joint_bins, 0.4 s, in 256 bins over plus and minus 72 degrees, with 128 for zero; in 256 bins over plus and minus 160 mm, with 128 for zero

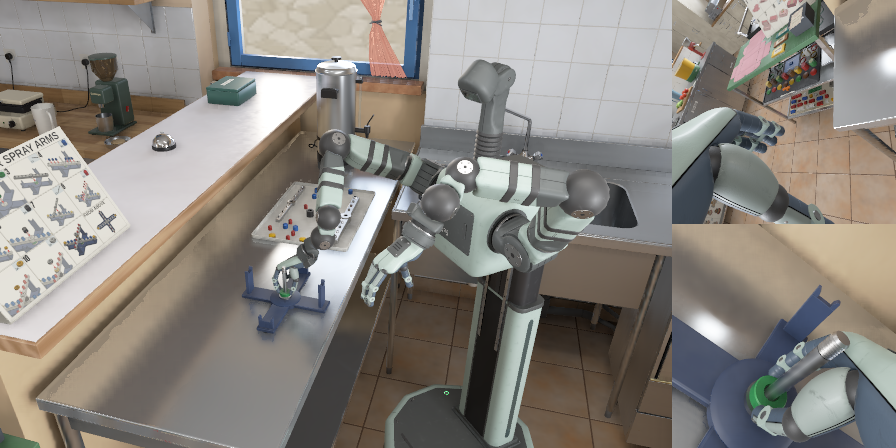R joints 117 27 40 111 60 27 41, 532 -230 40, 18 17 -97, 68 -73 0, 25, tips 13 20 105, 20 59 105, 5 57 105, -9 36 47. L joints 167 39 38 103 59 -24 -33, 494 268 354, 0 0 -100, -100 0 0, 81, tips 13 10 103, 18 -89 104, 3 -89 105, -11 -90 102. Torso joints 731. Base. Camera 975 1039 1005, -38 -79 -49, -90 43 0

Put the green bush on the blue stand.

127 128 128 128 128 128 128 93 127 120 129 129 134 129 127 132 129 128 128 128 128 128 128 128 128 128 128 255 128 128 128 128 128 128 128 128 128 128 128 128 128 128 128 128
